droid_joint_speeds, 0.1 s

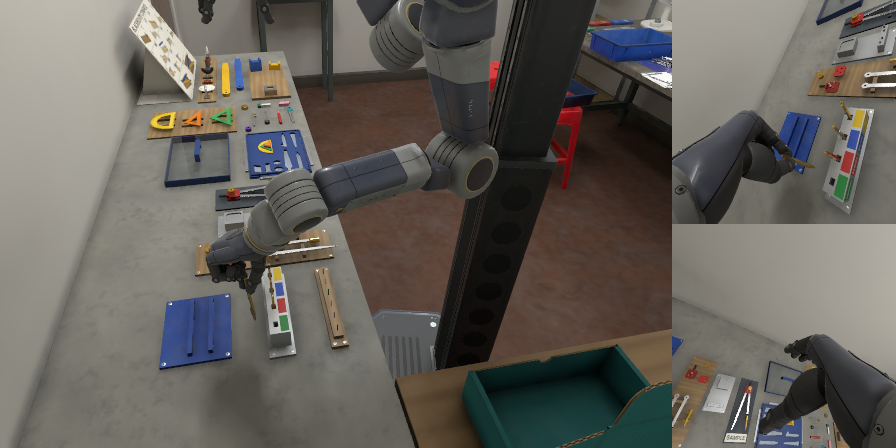R joints -77 65 53 116 -64 -98 -19, 426 -43 469, 0 0 -100, 100 0 0, 96, tips 15 -12 123, 21 106 124, 4 106 125, -13 107 122, -28 104 102. L joints 18 -7 19 100 34 -73 -67, 373 315 141, 3 7 -100, -91 42 0, 0, tips 15 -36 125, 17 -51 125, 7 -44 70, -10 -40 63, -22 -39 57. Torso joints 766. Base. Camera 187 850 700, 5 -78 -62, -100 -7 0

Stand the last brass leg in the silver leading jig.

[0.00, 0.00, 0.00, 0.00, 0.00, 0.00, 0.00, 0.00, 0.000, 0.000, 0.000, 0.000, 0.000, 0.000, 0.000, 0.000, 0.000, 0.000, 0.000, 0.000, 0.000, 0.000, 0.000, 0.23, 0.44, 0.47, -0.50, 0.39, -1.33, -1.84, 1.00, 0.000, 0.000, 0.000, 0.000, 0.000, 0.000, 0.000, 0.000, 0.000, 0.000, 0.000, 0.000, 0.000, 0.000, 0.000, 0.000, 0.000, 0.000, 0.00]
